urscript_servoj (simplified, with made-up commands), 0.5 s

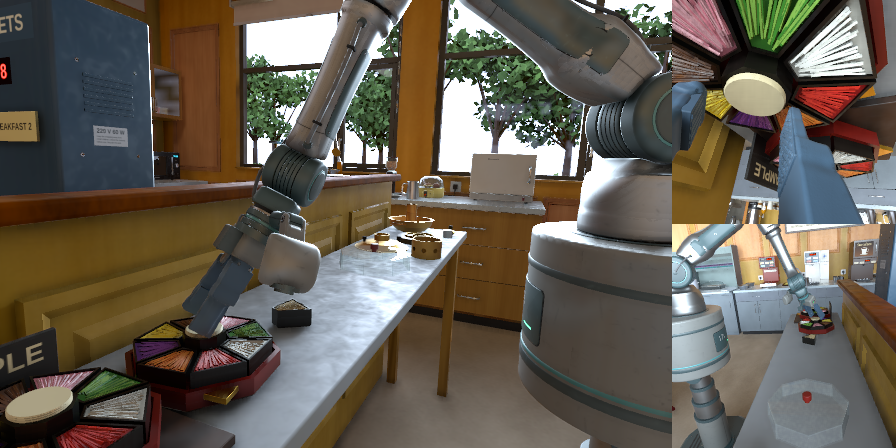R joints -20 50 107 -72 -20 49, 607 294 81, 33 46 -82, -74 67 7, 65. Torso joints 255. Base. Camera 264 743 309, 32 -93 -15, -94 -33 3
servoj([-0.3488, 0.8667, 1.8600, -1.2579, -0.3426, 0.8582])
rq_move(70)
set_torso([0.255])
set_base([0.000, 0.000, 0.0000])

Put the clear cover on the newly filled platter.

servoj([-0.2942, 0.7690, 2.0001, -0.9040, -0.2786, 0.5197])
set_base([0.000, 0.000, 0.0003])
